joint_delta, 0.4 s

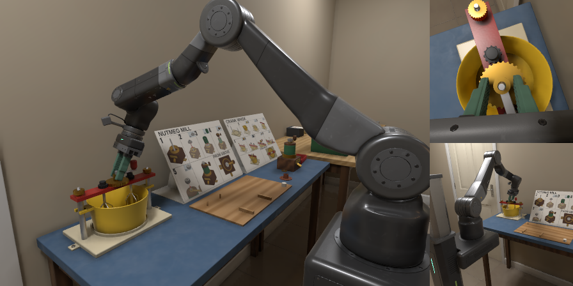R joints -11 58 51 26 62 104, 733 164 172, 9 42 -90, 97 -23 -1, 32. Torso joints 496. Base. Camera 33 582 434, 60 -77 -21, -79 -61 0

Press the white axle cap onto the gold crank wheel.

R501494498498507503500 B500500500
